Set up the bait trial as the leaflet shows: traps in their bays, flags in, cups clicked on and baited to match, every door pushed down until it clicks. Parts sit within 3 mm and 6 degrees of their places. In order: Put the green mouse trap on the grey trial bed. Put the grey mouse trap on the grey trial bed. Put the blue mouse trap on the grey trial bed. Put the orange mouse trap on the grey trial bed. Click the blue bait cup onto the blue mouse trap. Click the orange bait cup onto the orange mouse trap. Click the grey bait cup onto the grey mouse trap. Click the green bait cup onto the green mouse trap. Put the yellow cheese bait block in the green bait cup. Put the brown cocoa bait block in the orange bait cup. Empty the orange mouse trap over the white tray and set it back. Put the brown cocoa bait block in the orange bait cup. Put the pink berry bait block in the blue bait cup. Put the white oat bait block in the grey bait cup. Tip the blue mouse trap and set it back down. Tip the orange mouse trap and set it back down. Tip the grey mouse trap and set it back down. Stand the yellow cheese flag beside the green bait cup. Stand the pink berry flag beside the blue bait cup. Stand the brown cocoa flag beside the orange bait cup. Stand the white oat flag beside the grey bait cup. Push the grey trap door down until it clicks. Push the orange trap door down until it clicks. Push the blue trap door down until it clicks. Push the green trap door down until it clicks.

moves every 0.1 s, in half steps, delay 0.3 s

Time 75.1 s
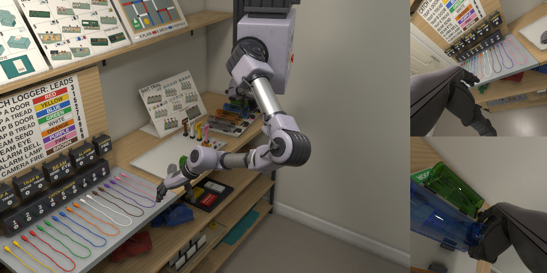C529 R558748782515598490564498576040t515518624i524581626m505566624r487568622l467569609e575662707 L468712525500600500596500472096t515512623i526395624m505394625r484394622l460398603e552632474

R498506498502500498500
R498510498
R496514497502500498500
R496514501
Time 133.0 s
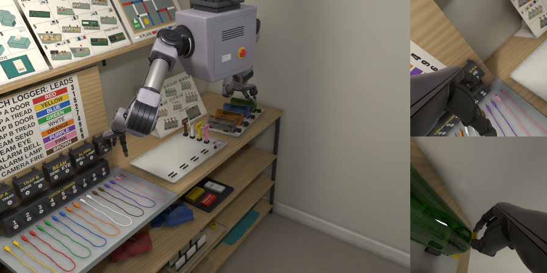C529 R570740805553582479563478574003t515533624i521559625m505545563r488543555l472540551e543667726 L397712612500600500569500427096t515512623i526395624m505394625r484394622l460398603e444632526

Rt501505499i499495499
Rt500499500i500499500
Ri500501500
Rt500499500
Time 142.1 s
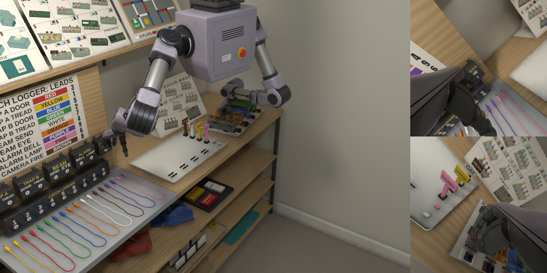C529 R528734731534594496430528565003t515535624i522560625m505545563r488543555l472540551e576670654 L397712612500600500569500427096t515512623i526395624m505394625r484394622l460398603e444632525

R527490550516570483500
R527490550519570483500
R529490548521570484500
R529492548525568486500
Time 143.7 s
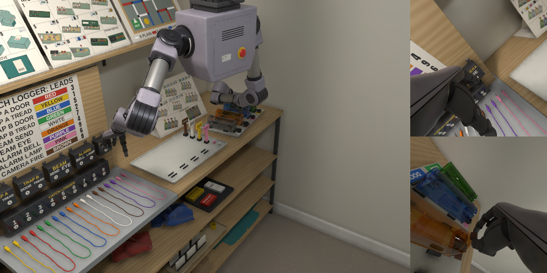C529 R546738761536592486565485575003t515535624i522560625m505545563r488543555l472540551e557679682 L397712612500600500569500427096t515512623i526395624m505394625r484394622l460398603e444632526

hold
R500502500
hold
R500500500
hold
R500500500
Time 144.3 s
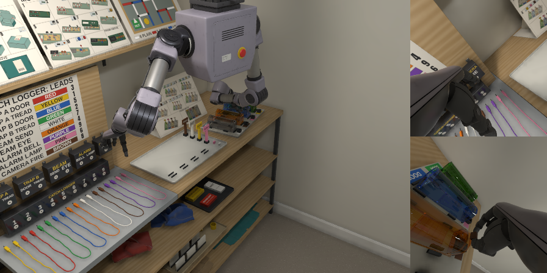C529 R546738761536592486565486575003t515535624i522560625m505545563r488543555l472540551e556679683 L397712612500600500569500427096t515512623i526395624m505394625r484394622l460398603e444632526

R500504498502502500500
R501508494504504499500
R501510494504504499500
R503508494
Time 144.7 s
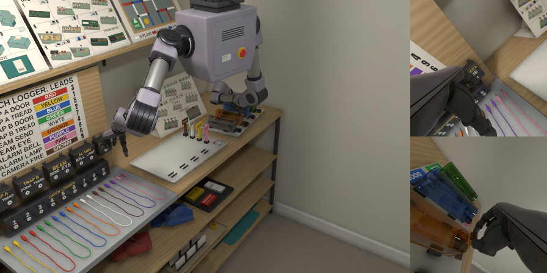C529 R546738761536592486565486575003t515535624i522560625m505545563r488543555l472540551e556679683 L397712612500600500569500427096t515512623i526395624m505394625r484394622l460398603e444632526

R504506499
R502504500498500500500
R500504502495500493500
R495502503492500486500
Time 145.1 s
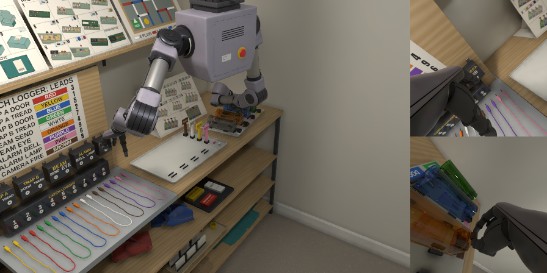C529 R546740761536592488566484573003t515535624i522560625m505545563r488543555l472540551e556680682 L397712612500600500569500427096t515512623i526395624m505394625r484394622l460398603e444632526

R493504503491500484500
R496502501491500484500
R498502502491500482500
R496502501491500484500
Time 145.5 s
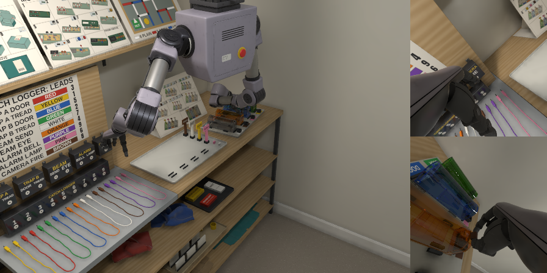C529 R546740761542589484565483574003t515535624i522560625m505545563r488543555l472540551e554680683 L397712612500600500569500427096t515512623i526395624m505394625r484394622l460398603e444632526

hold
R498500502499500496500
hold
hold
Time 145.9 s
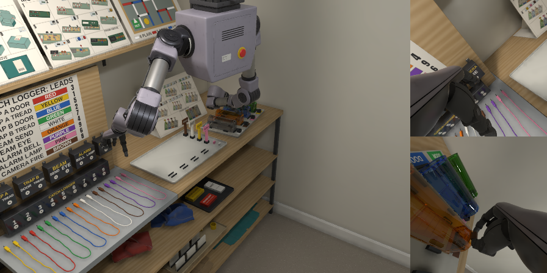C529 R546740761552583478563480575003t515535624i522560625m505545563r488543555l472540551e547680687 L397712612500600500569500427096t515512623i526395624m505394625r484394622l460398603e444632526

hold
hold
Rt501504499i500495498
Rt501500500i500499500
Rt500499500i500501500
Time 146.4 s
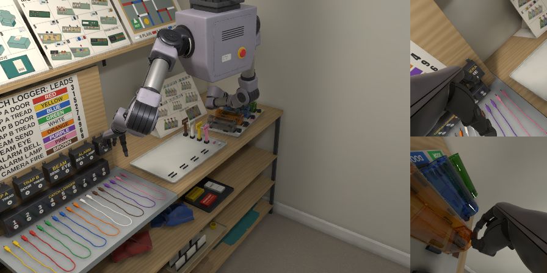C529 R546740761552582479563479575003t515535624i522560625m505545563r488543555l472540551e547680687 L397712612500600500569500427096t515512623i526395624m505394625r484394622l460398603e444632526

Ri500501500
Rt500499500i500501500
Ri500501500
Rt500496500i500504500
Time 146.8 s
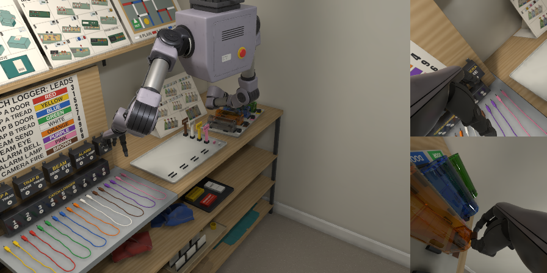C529 R546740761552582479563479575005t515533624i522562625m505545563r488543555l472540551e547680687 L397712612500600500569500427096t515512623i526395624m505394625r484394622l460398603e444632526

hold
Rt500496500m500499503r500499503l500499502
Rt500497500m500499506r500499505l500499504
Rr500499505l501498505
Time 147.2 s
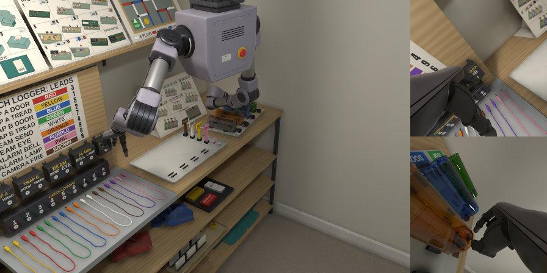C529 R546740761552582479563479575009t515531624i522564625m505545563r488543555l472540551e547680687 L397712612500600500569500427096t515512623i526395624m505394625r484394622l460398603e444632526

Ri500501500m500500506r500499505l500499505
Rm500500506r500499505l500499504
Rr500499504l500500503
Rt500499500r500499503
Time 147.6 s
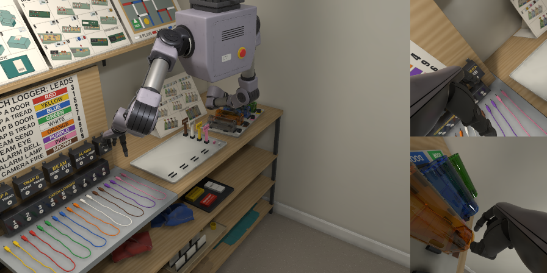C529 R546740761552582479563479575012t515527624i522566625m505544568r488542560l473538556e547680687 L397712612500600500569500427096t515512623i526395624m505394625r484394622l460398603e444632526

R500498500t500495500i500504500
R500494500t500492500i501508500
R500480500t500490500i501509500
R500460500
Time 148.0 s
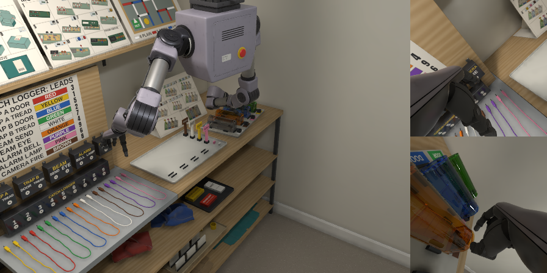C529 R546740761552582479563479575013t515527624i522567625m505544574r489540565l473538559e547680687 L397712612500600500569500427096t515512623i526395624m505394625r484394622l460398603e444632526

R502448500
R500448500
R500464500
R500482500
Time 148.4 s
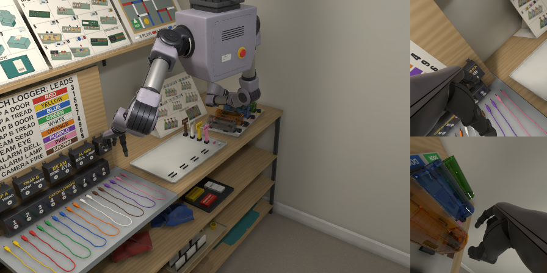C529 R546735761552583479563479575028t515517624i523576625m505544574r489540566l473538559e548680687 L397712612500600500569500427096t515512623i526395624m505394625r484394622l460398603e444632525

hold
hold
R500500500
Rt500499501i500502501m500500501
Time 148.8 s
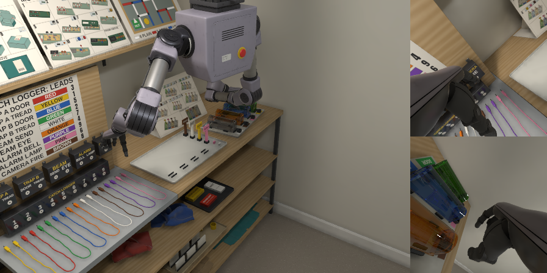C529 R546728761552582479563479575029t515516624i523576625m505544574r489540566l473538559e550680686 L397712612500600500569500427096t515512623i526395624m505394625r484394622l460398603e444632526

Rt500493502i501509502m500500512r500499505l500499501
Rt500484501i502517501m500514535r500502527l501497514
Rt501477499i502524499m500537547r499529551l499510539
Rt501479497m500558538r496557550l492543547
Ri501512498m500543518r495558529l487564530
Rm500526502r497535507l490551508
Rm500512499r498516498l494527494
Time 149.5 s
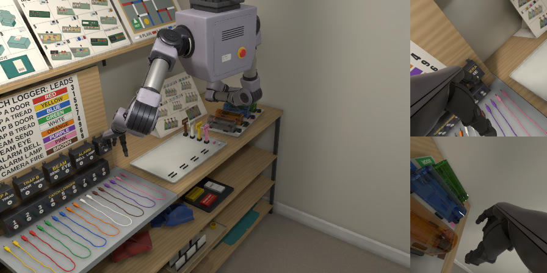C529 R546728761552582479563479575069t515497625i525598626m505565617r489551606l473538587e550680686 L397712612500600500569500427096t515512623i526395624m505394625r484394622l460398603e444632526

Rr499510498l498510495
Rt500499500
R502500500 B500500501
R506500499500502500500r500501500l499504498 B500501502
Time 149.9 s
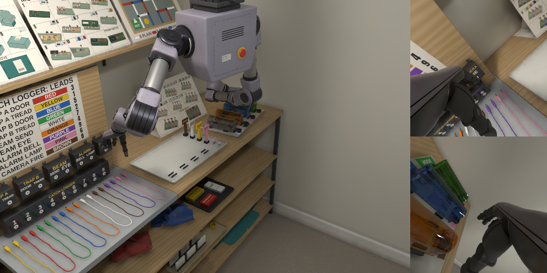C529 R546728761552582479563479575096t515489623i526603625m505602625r485599623l461597606e550680686 L397712612500600500569500427096t515512623i526395624m505394625r484394622l460398603e444632526

R510500500 B500502504
R515500499500502500500 B500502506
R520500500500504500500 B501503508
R525500499 B501504509
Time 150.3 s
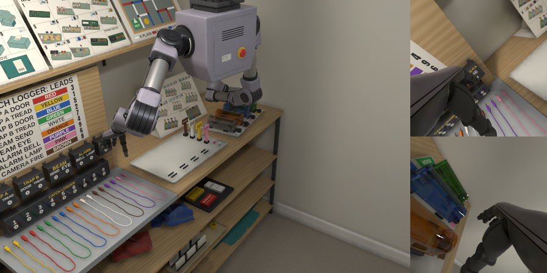C529 R546728761552582478563479575096t515487623i526603625m505606625r484606621l461599605e550680686 L397712612500600500569500428096t515512623i526395624m505394625r484394622l460398603e444632525

R527500499500504500500 B501504511
R533500496500506500500 B501505513
R539500499500506500500 B502506514
R539500497500506500500 B502506515
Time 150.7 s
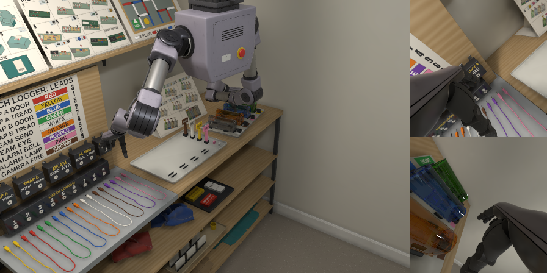C529 R546728761552583479563479575096t515487623i526603625m505606625r484607622l460602603e552679687 L396712609500600500571500429096t515512623i526395624m505394625r484394622l460398603e446632523

R544500496500506500500 B502507517
R549500497500508500500 B502507519
R549500497500508500500 B502508520
R551498498500508500500 B502508521
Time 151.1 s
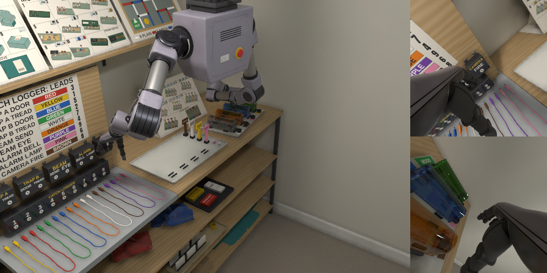C529 R546728761552583478564479574096t515487623i526603625m505606625r484607622l460602603e553678688 L395712604500600500573500432096t515512623i526395624m505394625r484394622l460398603e447632520

R558498495498510500500 B502509522
R558500495500510500500 B502509523
R560500497500510500500 B503509523
R562500496500510500500 B503509524
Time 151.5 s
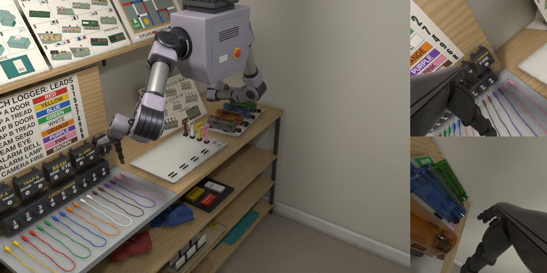C529 R546728761552583479563479574096t515487623i526603625m505606625r484607622l460602603e556676691 L395712596500600500577500436096t515512623i526395624m505394625r484394622l460398603e451632515

R562498496500510500500 B503510524
R566500494500510500500 B502510526
R564500494500510500500 B502510526
R566498496500510500500 B503510526
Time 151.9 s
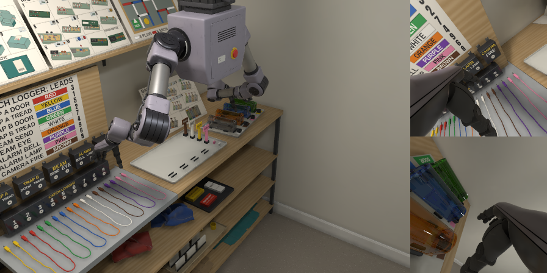C529 R547728761552583478564480574096t515487623i526604625m505606625r484607622l460602603e559671695 L394712587500600500581500441096t515512623i526395624m505394625r484394622l460398603e455632510

R566500496500510500500 B503510526
R566500496500512500500 B503510526
R566500496498512500500 B502510526
R564500496500510500500 B503511525
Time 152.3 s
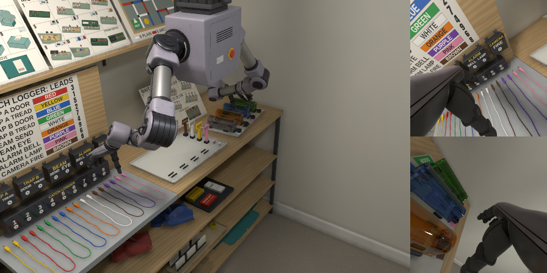C529 R547728761552583478564480574096t515487623i526604625m505606625r484607622l460602603e562662702 L394712575500600500586500448096t515512623i526395624m505394625r484394622l460398603e462632503

R562500496500510500500 B503510525
R560500495500510500500 B503509524
R560498497500510500500 B502509523
R558498495500508500500 B502509522
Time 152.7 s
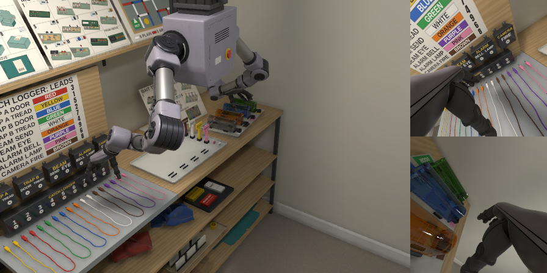C529 R547728761552583478564480574096t515487623i526604625m505606625r484607622l460602603e562655707 L395712566500600500589500454096t515512623i526395624m505394625r484394622l460398603e467632499

R554500496500508500500 B502509521
R551498498500508500500 B502508521
R545498496498508500500 B502507519
R545500496498508500500 B502507518
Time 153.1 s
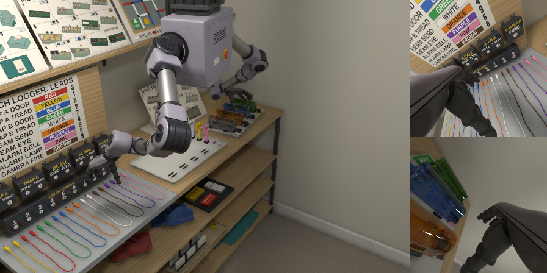C529 R547729761552583478564479574096t515487623i526604625m505606625r484606622l460602603e560646713 L396712556500600500592500460096t515512623i526395624m505394625r484394622l460398603e472632494

R543500498500506500500 B502507517
R539500497500506500500 B502506515
R535500499500506500500 B501505514
R531500500500506500500 B501505512
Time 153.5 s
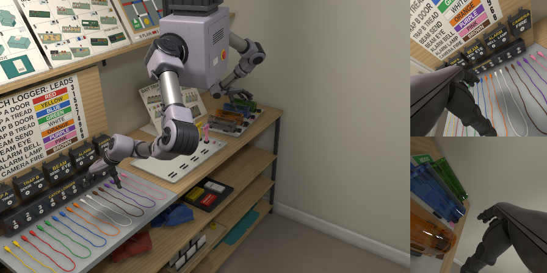C529 R547728761552582478564480574096t515487623i526604625m505606625r484606622l460602603e555636718 L398712548500600500594500466096t515512623i526395624m505394625r484394622l460398603e479632490

R525500497500504500500 B501504510
R521498498 B501504509
R516498499500502500500 B501503507
R512500500 B501502505
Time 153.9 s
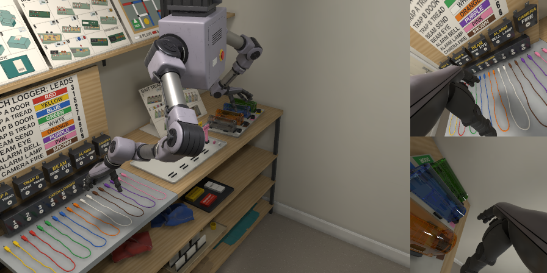C529 R547729761552583478564480574096t515487623i526604625m505606625r484606622l460602603e552632721 L399712542500600500595500469096t515512623i526395624m505394625r484394622l460398603e482632488

R508500500500502500500 B501501503
R506500501
hold
R500500500
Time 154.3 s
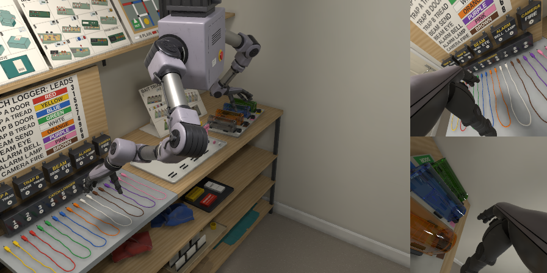C529 R547728761552583478564480574096t515487623i526604625m505606625r484606622l460602603e550631722 L400712540500600500596500471096t515512623i526395624m505394625r484394622l460398603e483632487

hold
hold
hold
hold
hold
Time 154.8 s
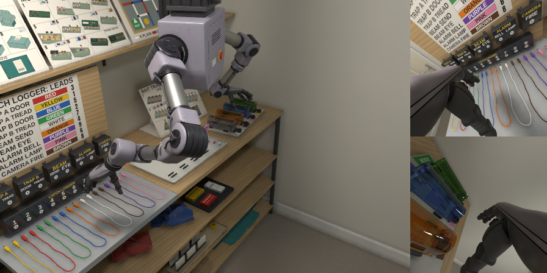C529 R547728761552583478564480574096t515487623i526604625m505606625r484606622l460602603e550630722 L400712540500600500596500471096t515512623i526395624m505394625r484394622l460398603e483632487

R489502506494496497500t500508502i500498501m500498500r500497500l500498501
R475506514489494496500t500511502i500495501m500494500r501494500l501496502
R459510523481490492500i499492500m500491500r501491500l501494503
R452512529478486490500t500506500m500490500r500495500l501493503
R445514530474484489500t500503500m500495500r500495500
R443514532474484489500t500499500i500501500m500499500r500495500l500499500
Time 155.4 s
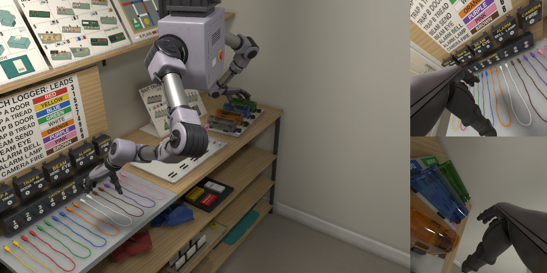C529 R543729764555579474560484578087t515497625i525598626m505601625r484601622l461598605e547636721 L400712540500600500596500471096t515512623i526395624m505394625r484394622l460398603e483632487

R445514532475484491500t500507501i500496501m500498500l500499501
R452516527477484492500t500501500i500498500r500499500l500499501
R468524516485490493500t500505500i500497500m500498500r500499500
R484530507493494497500t500512500i500494500m500496500
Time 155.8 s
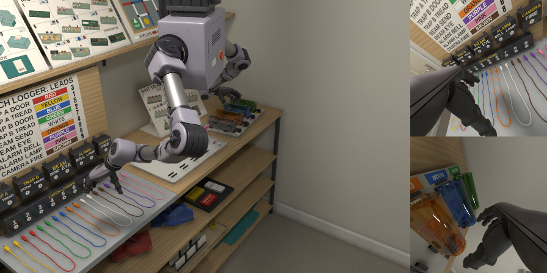C529 R533731769563570467552494585082t515499625i525596625m505596625r485595622l462594607e539646719 L400712540500600500596500471096t515512623i526395624m505394625r484394622l460398603e484632488

R496522501t500498500i500501500m500499500
Ri500502500
Rm500502500
hold
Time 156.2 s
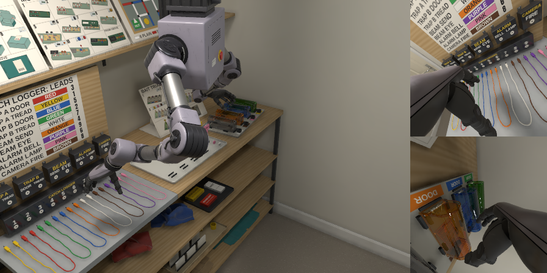C529 R527736772568564464546501589068t515508625i524590626m505592625r485594621l462593608e528657716 L400712539500600500596500471096t515512623i526395624m505394625r484394622l460398603e483632488

Rt500499499
hold
hold
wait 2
R502524500
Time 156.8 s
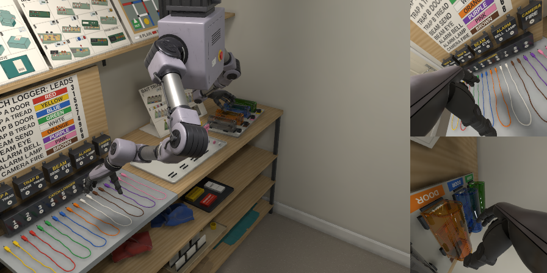C529 R527736772568564465546500589078t515501624i525593626m505593625r485593621l462593608e528657716 L400712540500600500596500471096t515512623i526395624m505394625r484394622l460398603e483632487

R502548502500502500500
R498558498
R498550500
R500544500
R500536500
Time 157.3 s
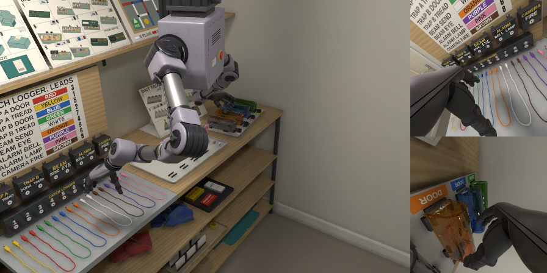C529 R528741772568564464546501589078t515500624i525593626m505594625r485593622l462593608e523661714 L400712539500600500596500471096t515512623i526395624m505394625r484394622l460398603e483632487

R498520500
R500506500
hold
hold
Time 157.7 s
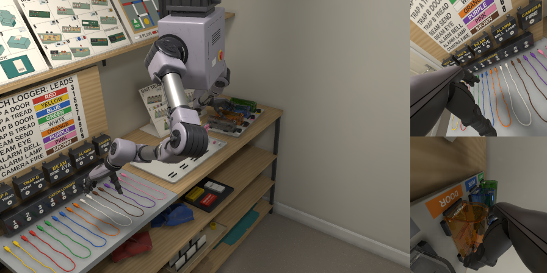C529 R527751772568564464547501589078t515500624i525593626m505594625r485593622l462593608e512667711 L400712539500600500596500471096t515512623i526395624m505394625r484394622l460398603e483632487

Rt500503500m500498500r500498500l500499501
Rt500507500i500496500m500495500r501494500l501496502
Rt500510500i499493500m500491500r501491500l502493502
Rt500511500i499490500m500490500r501490500l502490501
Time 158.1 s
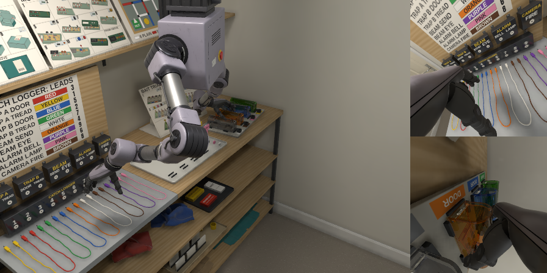C529 R527751772568564464546500589078t515500624i525593626m505594625r485593622l462593608e513667711 L400712540500600500596500471096t515512623i526395624m505394625r484394622l460398603e483632487

Rt500511500i499489500m500489500r501489500l502490500
Rt500510500i499490500m500489500r501490500l501493499
Rt500498500i500495500m500495500r500495500l500499499
Rt500502500i500499500m500499500r500497500l501497500
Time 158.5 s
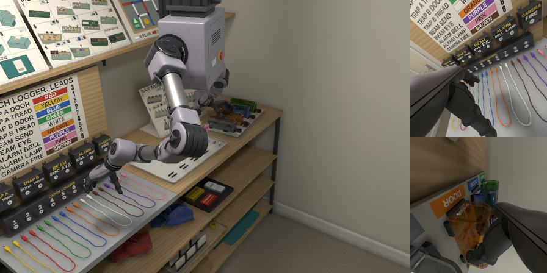C529 R527751772568564464546500589058t515511624i524585626m505584625r486583622l465582611e513667711 L400712540500600500596500471096t515512623i526395624m505394625r484394622l460398603e483632487

Rt501512499i500496499m500498499
Rt501523497i499492499m500497499
Rt501524496i499489499m500495499
Rt501524495i499487498m500491498r500497499
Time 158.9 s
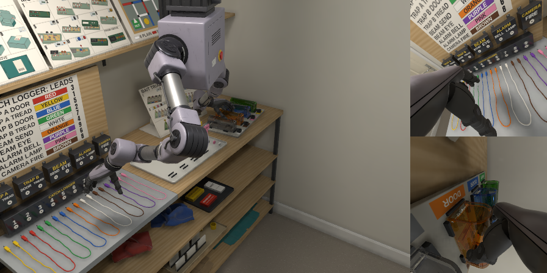C529 R527751772568564464546500589052t515512624i523580626m505579626r487576622l466577609e513667711 L400712540500600500596500471096t515512623i526395624m505394625r484394622l460398603e483632487

Ri499486498l500498500
hold
Rr500497500
hold
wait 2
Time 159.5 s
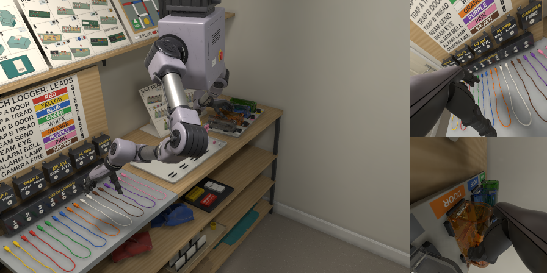C529 R527751772568564464546500589049t515516624i523579626m505580625r487576622l466574610e513667711 L400712539500600500596500471096t515512623i526395624m505394625r484394622l460398603e483632487

hold
R500500502
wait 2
R502480502
R497460504
R488442510501496504500
R467438514498490510500t503523495i499487498
